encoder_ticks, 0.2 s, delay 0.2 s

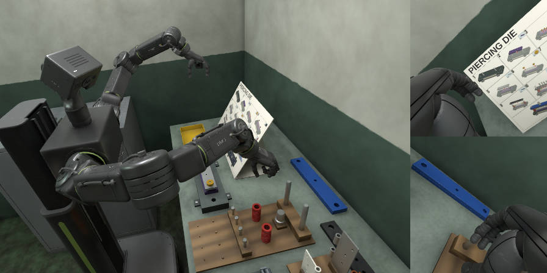R joints 123 41 -124 97 79 -59 67, 605 -207 151, -1 0 -100, 99 -15 -1, 25, tips 13 21 104, 20 58 105, 5 59 105, -8 34 55, -18 33 50. L joints 151 62 -121 99 -81 79 -148, 500 328 334, 0 0 -100, -100 0 0, 65, tips 13 0 104, 20 -78 105, 5 -78 105, -8 -34 56, -18 -33 50. Torso joints 610. Base. Camera 357 -743 680, 11 83 -54, 98 -19 -9
3446,2512,638,3146,2950,1377,2816,25,13,21,104,20,58,105,5,59,105,-8,34,55,-18,33,50,3761,2757,675,3169,1131,2946,368,65,13,0,104,20,-78,105,5,-78,105,-8,-34,56,-18,-33,50,610,0,0,2048

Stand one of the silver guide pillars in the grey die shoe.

3363,2485,704,2889,3080,1436,2479,27,12,19,104,20,59,105,5,60,105,-8,34,55,-18,33,50,3761,2757,675,3170,1131,2947,368,65,13,0,104,20,-79,105,5,-78,105,-9,-34,55,-17,-33,49,610,0,0,2048
